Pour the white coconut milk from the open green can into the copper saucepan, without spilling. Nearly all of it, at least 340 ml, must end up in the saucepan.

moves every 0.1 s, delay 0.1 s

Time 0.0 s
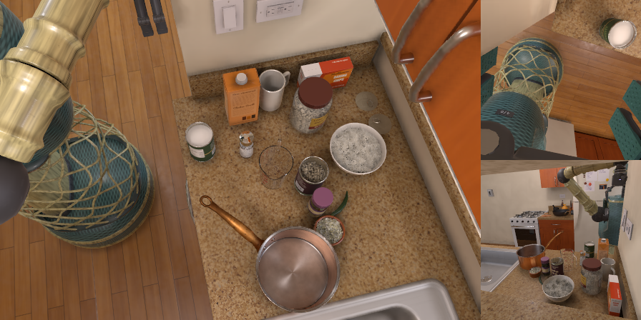C568 R455669404500600500522501402112e416625291

hold
R499502498500501499500
R498505494501503497500e501507490
R496509487501506494500e502516480
R496514480502509490500e495516473
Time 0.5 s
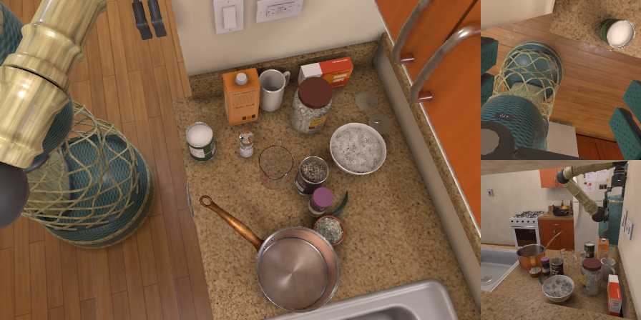C568 R454671402503600501519500402112e416626289

R496519476502511488500e487513471
R495520477501511487500e492517472
R498523480500512487500e496519476
R503524481500512487500e493512482
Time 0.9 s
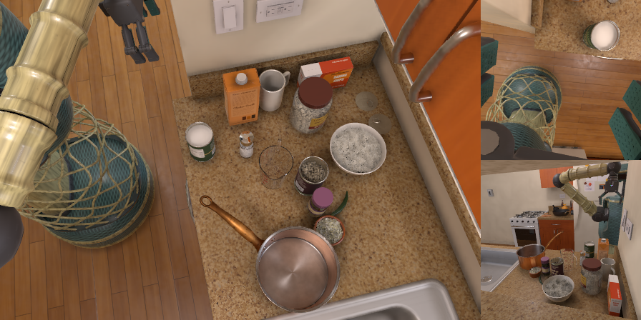C568 R452680391523597500500500400112e413635274

R504525483499512487500e485500488
R503525486498512487500e485494494
R505527489498512487500
R509528491497512487500
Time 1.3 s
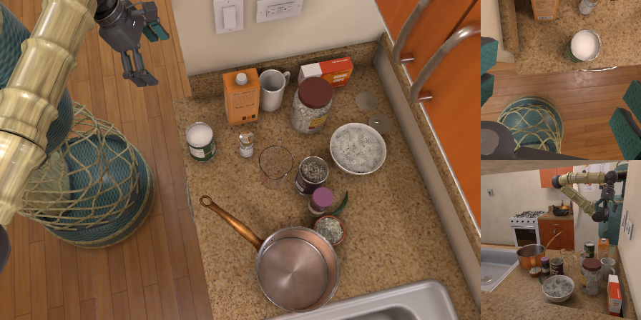C568 R454690385539592494484500401112e408635271

R512530491497512487500
R512530493496512487500
R512530496496512487500
R513531497495512487500
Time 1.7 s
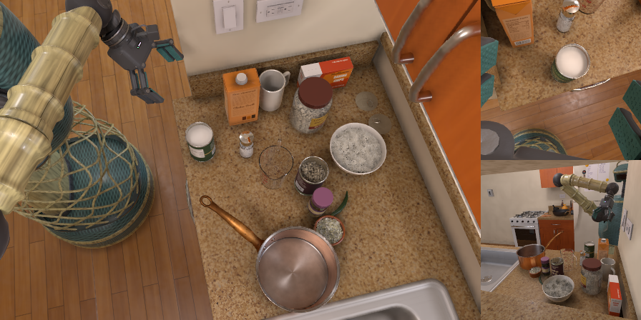C568 R459703381554582481466500406112e409632275

R513532498494512488500
R512532500494512488500
R511532502493512488500e528486554
R509534502493512489500
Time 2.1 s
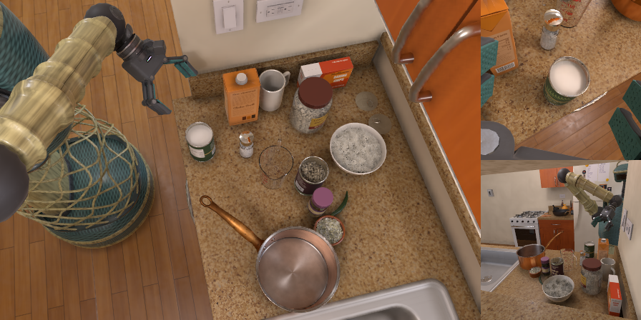C568 R465717380563569464450501414112e416624291

R506537502492512489500
R500538502492512489500
R494537502492511491500
R489534501492510492500e531511565
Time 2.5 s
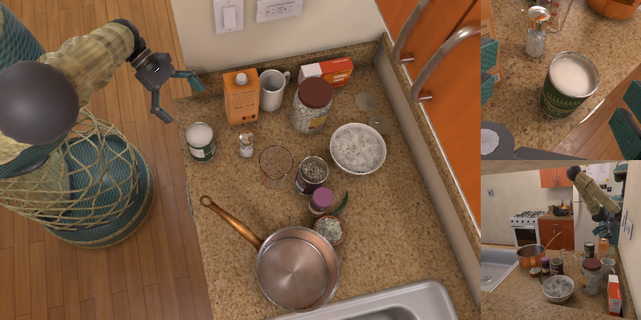C568 R466733381565553445435501424112e430622320

R489528501494508494500e521508559
R492520501496506496500e505498553
R494510501497504498500e496494536
Re497497515
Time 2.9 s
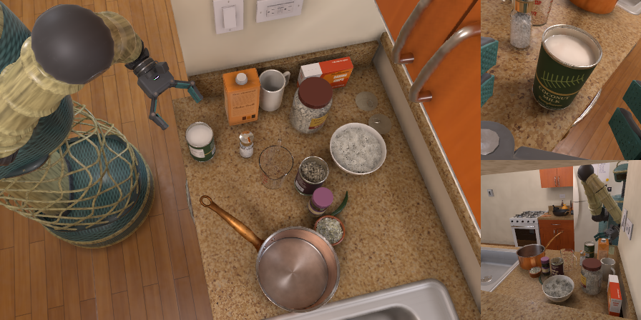C568 R462744381562542434427500432112e438623350

R500501499
hold
hold
R501501499
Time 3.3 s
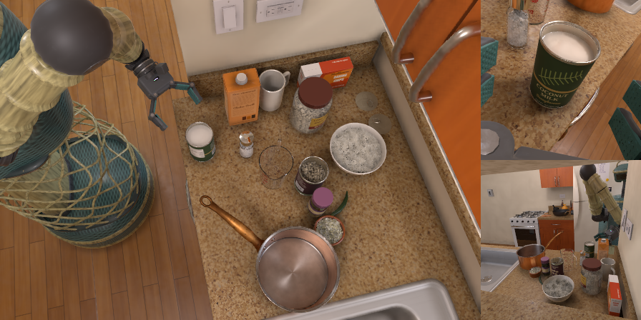C568 R462745381561542433427500432112e438623350

R504506494
R508513487
R512519482
R514521480
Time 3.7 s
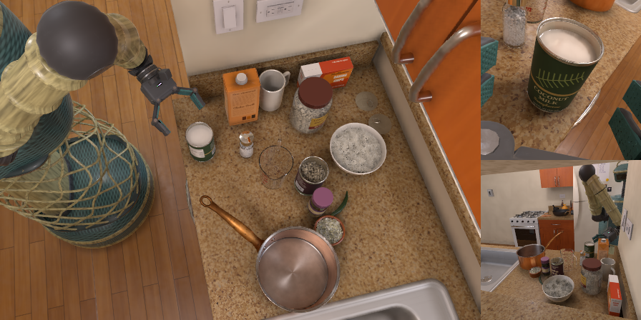C568 R465749377561542433426500432112e440625349

R515519480501499500500
R515515482
R513512484
R511509488
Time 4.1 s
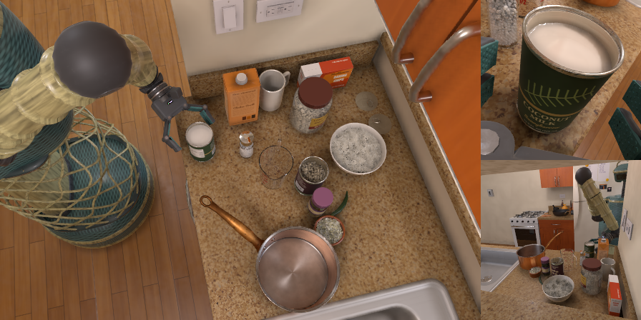C568 R472757368562543434427500432112e445631343

R509506491
R506504494
hold
hold
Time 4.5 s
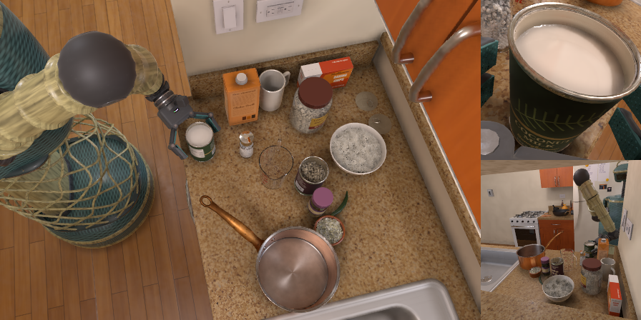C568 R475759365562543434427500432112e446632341

R499499501500500500460
R499499500500500500460
R500500500500500500460
R500500500500500500474
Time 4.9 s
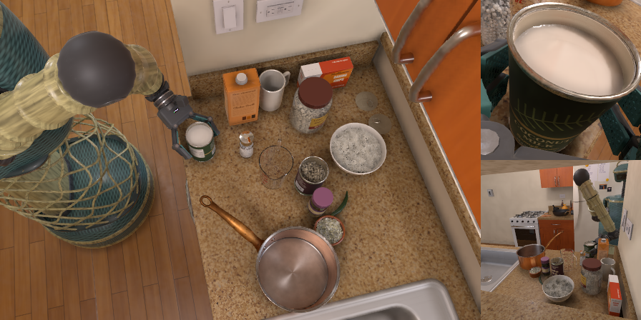C568 R474759365562543434427500432081e446632340

hold
hold
R500500500500500500494
hold
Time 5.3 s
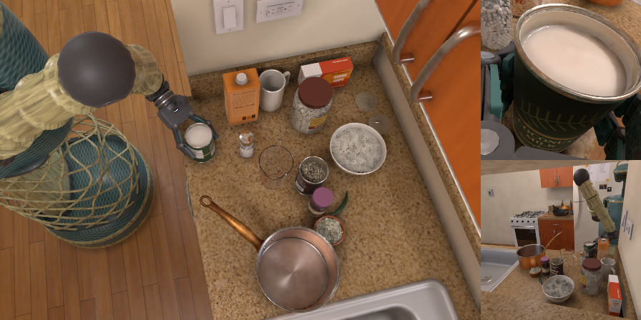C568 R475759365562543434427500432074e446632340

hold
hold
hold
hold
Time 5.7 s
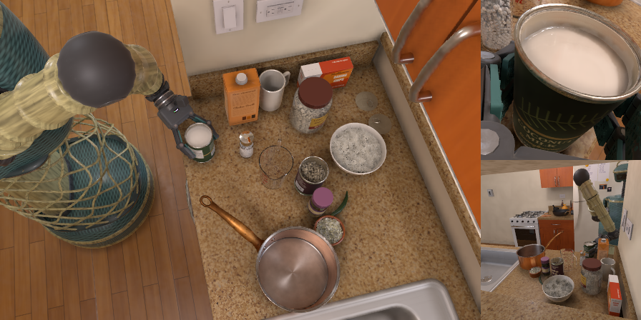C568 R475759365562543434427500432074e446632340

hold
R500496500e498499496
R500491500e494495494
R499481500e487488491
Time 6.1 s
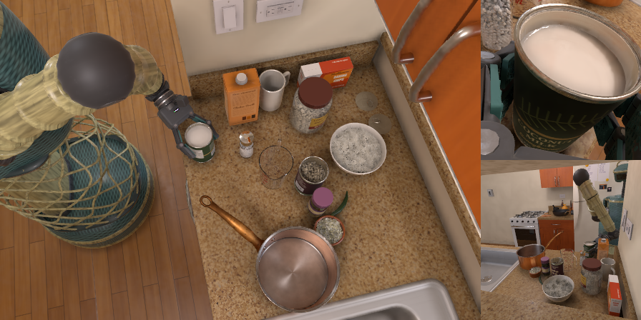C568 R475758365562543434427500432074e445631339

R499472501e481482487
R499463501e473477483
R500458501e469477481
R501456499
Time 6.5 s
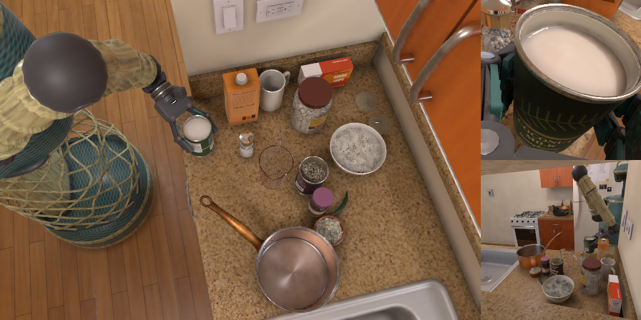C568 R475743365562543434427500432074e434622331

R502456497499501499500
R506458493
R511461489
R516469482
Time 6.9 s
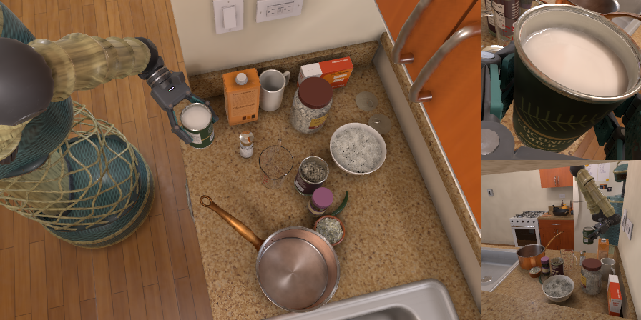C568 R477727363561542434427500432074e423615324

R521476477e482500465
R527483472
R531489467
R533494464
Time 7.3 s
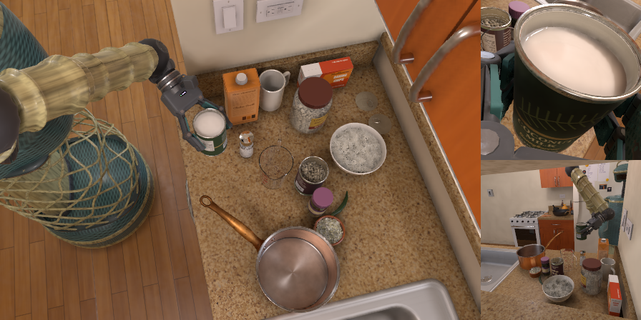C568 R489718350561543433426500432074e414615306

R533498463
R534499463
R534499463e498514472
R534498463
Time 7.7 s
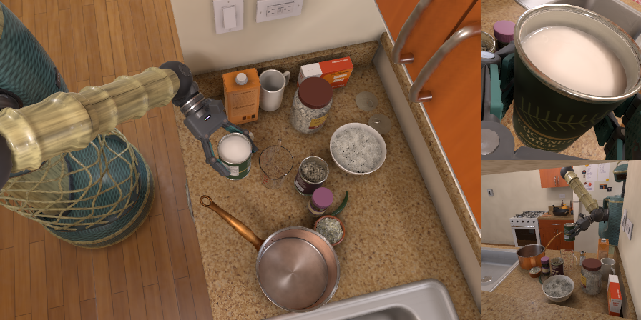C568 R503718333561543433426500432074e412620294

R534499463
R534499463
R535499464e501514481
R534500464e503515481
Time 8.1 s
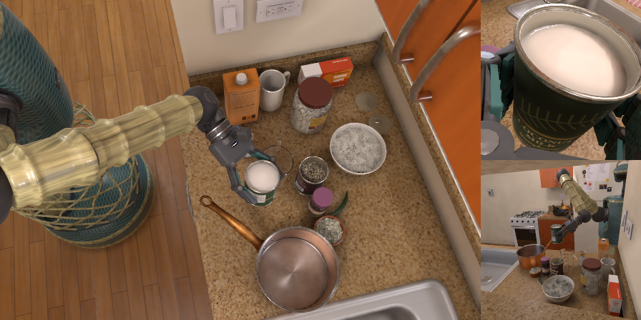C568 R518718316561542433426500432074e412626285

R534502463
R533505465
R530507468
R524510475
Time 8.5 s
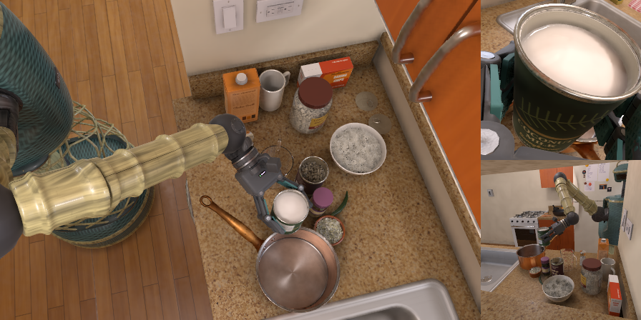C568 R531720302561543433426500432074e413631280

R518511481e508513493
R512509488
R507505494
R502501499
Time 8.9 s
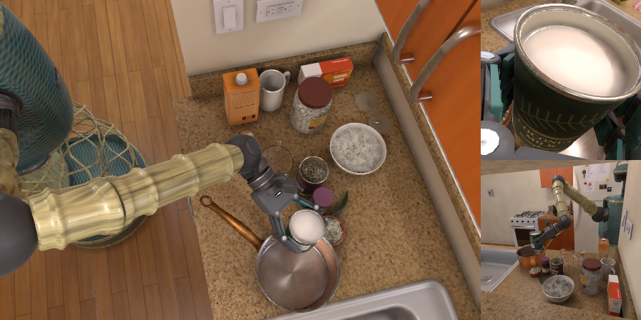C568 R539725294561542433426500432074e417636277

hold
hold
hold
hold
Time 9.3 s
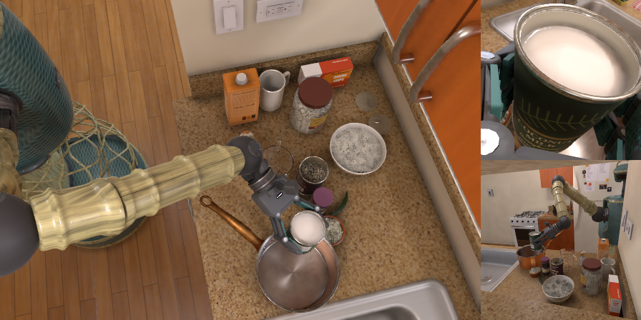C568 R539725293562542433427500432074e417636277

hold
R499497502
R498497503
hold
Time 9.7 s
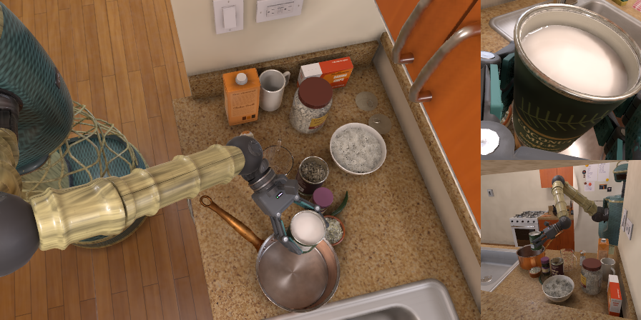C568 R539725294562542433427500432074e417636277

hold
hold
hold
hold
